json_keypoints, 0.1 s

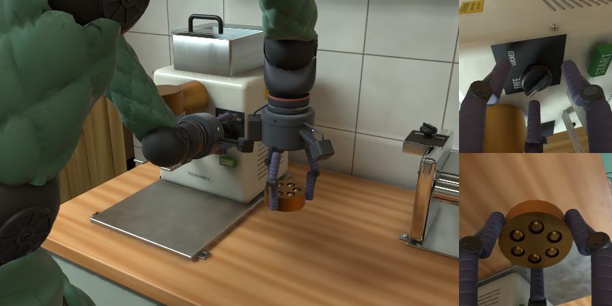R 501 -220 176, 0 0 -100, -100 -1 0, 66. L 651 -1 203, 96 17 -22, -13 -42 -90, 57. Camera -137 -524 538, 78 50 -38, 54 -84 -1
{"right": {"points": [501.7, -219.4, 295.5, 544.5, -219.4, 175.4, 458.2, -220.0, 175.6]}, "left": {"points": [535.3, -20.7, 228.8, 645.7, -16.9, 168.2, 655.6, 15.8, 237.4]}}

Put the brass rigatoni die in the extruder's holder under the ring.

{"right": {"points": [500.6, -219.4, 297.4, 538.9, -219.3, 177.4, 462.1, -219.9, 177.5]}, "left": {"points": [484.3, -32.4, 223.8, 595.6, -29.1, 164.8, 605.4, 0.5, 235.7]}}
